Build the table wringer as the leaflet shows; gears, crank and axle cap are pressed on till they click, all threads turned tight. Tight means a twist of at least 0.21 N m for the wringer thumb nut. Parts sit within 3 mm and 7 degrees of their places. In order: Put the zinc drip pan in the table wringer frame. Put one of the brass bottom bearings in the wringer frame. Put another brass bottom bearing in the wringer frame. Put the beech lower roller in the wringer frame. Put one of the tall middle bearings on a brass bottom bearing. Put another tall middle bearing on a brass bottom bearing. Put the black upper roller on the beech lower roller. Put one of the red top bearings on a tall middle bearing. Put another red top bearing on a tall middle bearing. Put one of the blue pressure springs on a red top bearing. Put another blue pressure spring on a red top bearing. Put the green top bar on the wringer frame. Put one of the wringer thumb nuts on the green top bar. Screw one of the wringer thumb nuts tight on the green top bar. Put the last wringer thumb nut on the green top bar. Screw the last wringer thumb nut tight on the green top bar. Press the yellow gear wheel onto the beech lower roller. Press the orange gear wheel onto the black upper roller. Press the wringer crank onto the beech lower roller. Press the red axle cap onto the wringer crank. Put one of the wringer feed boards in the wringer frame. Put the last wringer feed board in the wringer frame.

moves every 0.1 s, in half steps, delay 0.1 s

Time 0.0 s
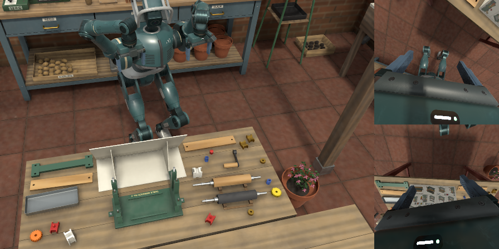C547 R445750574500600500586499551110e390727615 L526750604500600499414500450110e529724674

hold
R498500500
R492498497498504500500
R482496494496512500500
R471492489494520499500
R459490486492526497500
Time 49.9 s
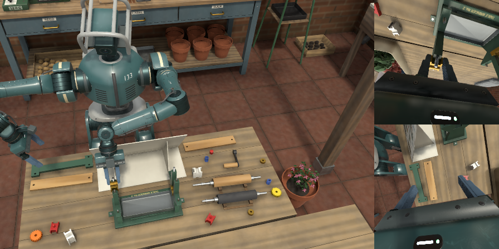C547 R370768453541590510524500403102e303737506 L440790437512587452597500524029e502729494

hold
L500514500
L500530502498500498500
L500546500
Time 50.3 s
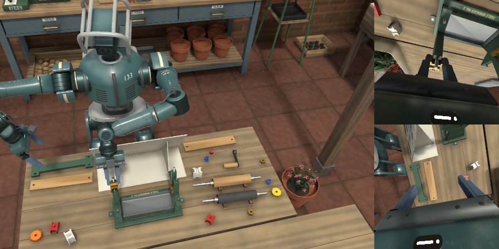C547 R370768453541590510524500403102e303737506 L440792437512587452597500524029e501730493

L500554500
L502558500
L500558500
L500558500e494526495
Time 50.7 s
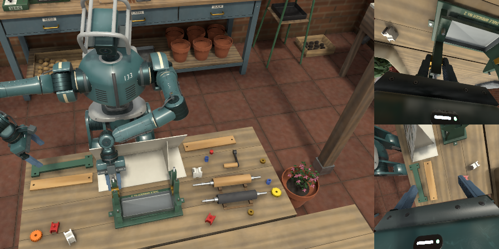C547 R370768453541590510524500403102e303737506 L440803437513587452597499524029e500736492

L500554500e492526495
L500544500e494518497
L500532500e494514497
L500522500
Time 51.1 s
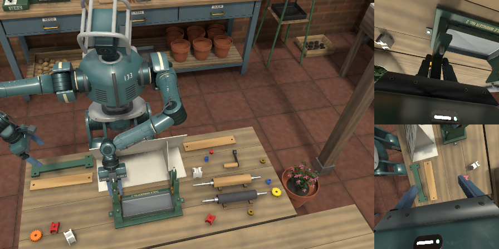C547 R370768453541590510524500403102e303737506 L440814437512587452597499524029e499741491

L500518500
L500512500
hold
hold
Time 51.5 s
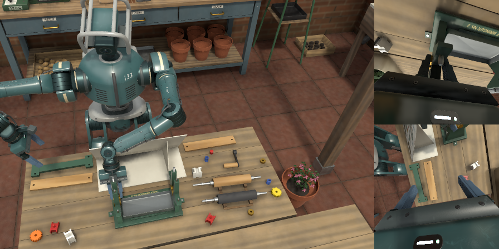C547 R370768453541590510524500403102e303737506 L440818437512587452597499524029e498743491

L500500500500500500511
hold
hold
hold
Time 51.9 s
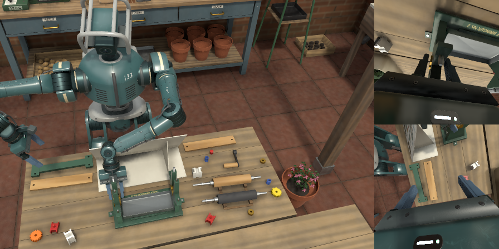C547 R370768453541590510524500403102e303737506 L440818437512587452597499524040e498743491

L500488500
L500468500
L500444500
L500426500
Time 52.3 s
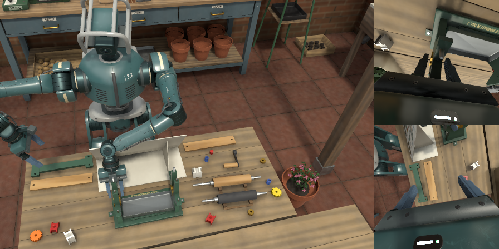C547 R370768453541590510524500403102e303737506 L440814437512587452597499524040e499742491

L500418500
L500416500
L500418500
L500418500
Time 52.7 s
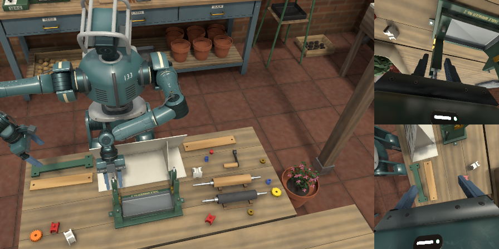C547 R370768453541590510524500403102e303737506 L440796437512587452597500524040e501733493

L502418500
L506416499500502500500
L526428498504510498528
L558446498506520497500
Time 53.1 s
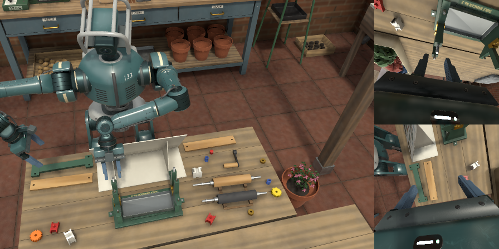C547 R370768453541590510524500403102e303737506 L441779437512587452597499523040e502725495

L591468495509530495500e581488536
L613486495511538493500
L625498494513542491500
L627502494515544491500
